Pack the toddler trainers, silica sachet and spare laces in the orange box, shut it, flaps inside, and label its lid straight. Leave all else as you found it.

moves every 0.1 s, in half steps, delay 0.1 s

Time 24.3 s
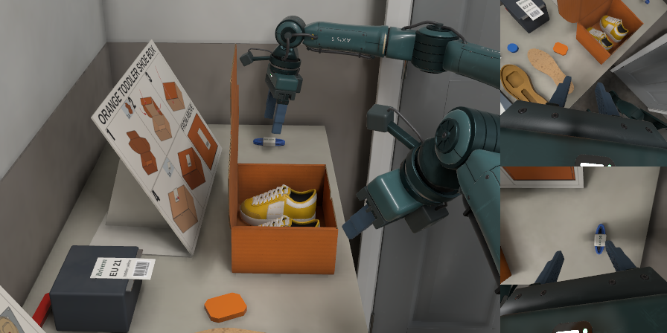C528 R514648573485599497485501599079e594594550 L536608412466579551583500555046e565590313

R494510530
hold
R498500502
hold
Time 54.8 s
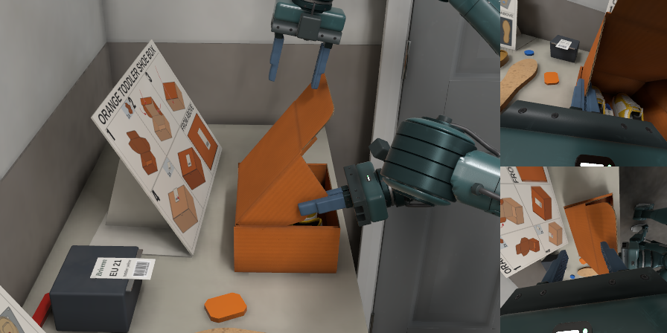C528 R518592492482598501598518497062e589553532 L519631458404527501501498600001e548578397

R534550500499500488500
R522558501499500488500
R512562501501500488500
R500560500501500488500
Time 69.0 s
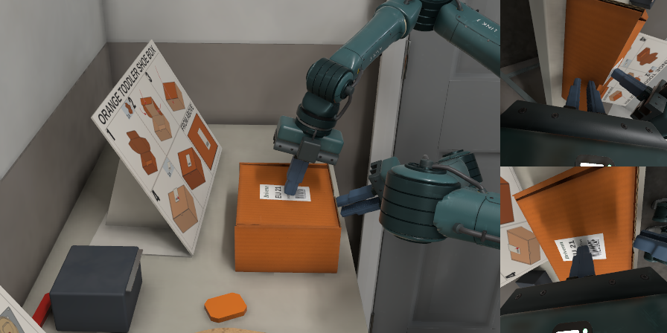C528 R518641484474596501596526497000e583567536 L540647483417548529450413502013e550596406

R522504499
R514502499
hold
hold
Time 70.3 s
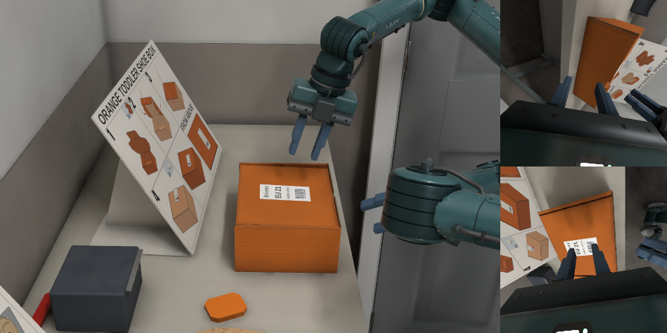C528 R523623493474597501597526497034e593564543 L553649476417548529450413502049e551598407

R499478514500500500537e512490501 L500502498
R500494504
R500500500
hold
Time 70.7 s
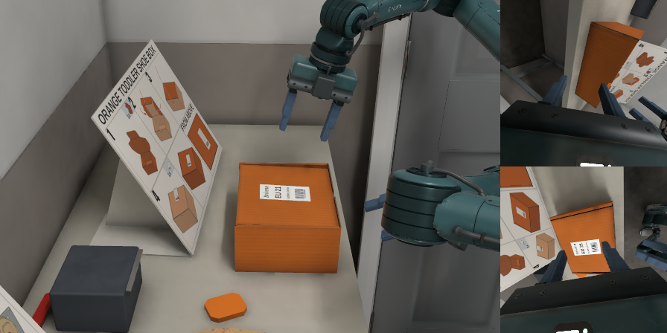C528 R523617497474597501597526497075e596563543 L555649475417548529450413502060e551599407

hold
hold
hold
hold
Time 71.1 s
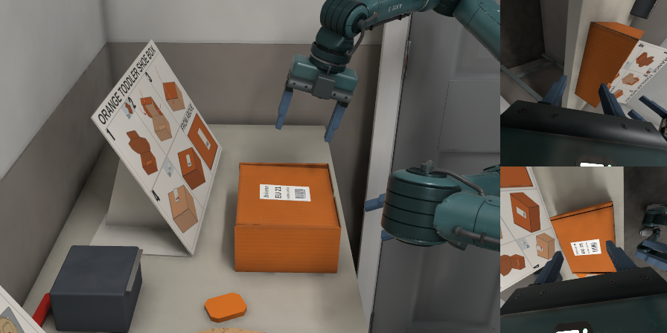C528 R523617497474597501597526497080e596563543 L555649475417548529450413502060e551599407

hold
hold
hold
hold
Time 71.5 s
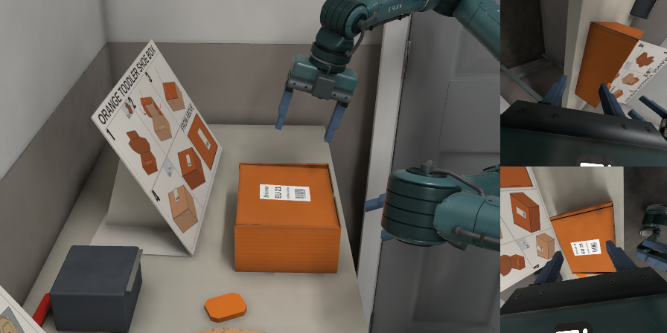C528 R523617497474597501597526497080e596563543 L555649475417548528450413502060e551599407

done
